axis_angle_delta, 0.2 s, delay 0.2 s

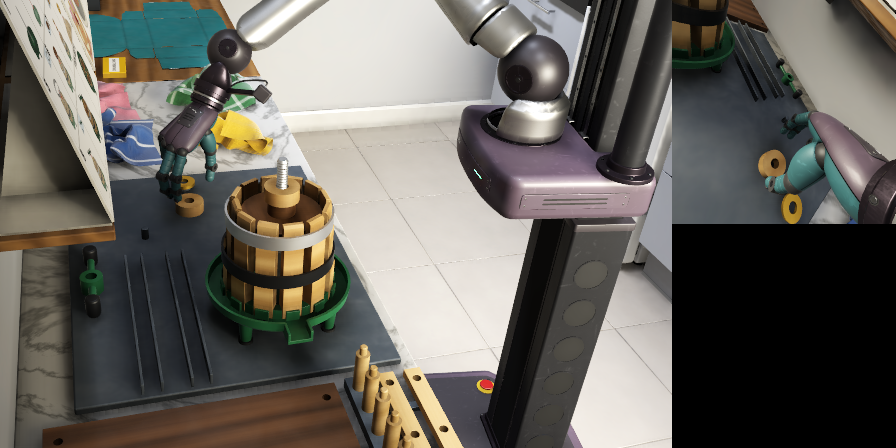R 624 -41 74, -1 0 -100, 71 70 0, 70, tips 15 4 124, 24 90 125, 7 90 125, -9 41 66, -21 39 60. Base. Camera 597 1187 791, -16 -83 -54, -99 14 7

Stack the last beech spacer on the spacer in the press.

position: 0.6 -1.2 -2.1; rotation: -0.62 -0.77 -0.17 0.3; gripper: 7.0; thumb: 0.0 0.0 0.0; middle: 0.0 0.0 0.0; ring: 0.0 0.0 0.0; little: 0.0 0.0 0.0
base: 0.0 0.0 0.0
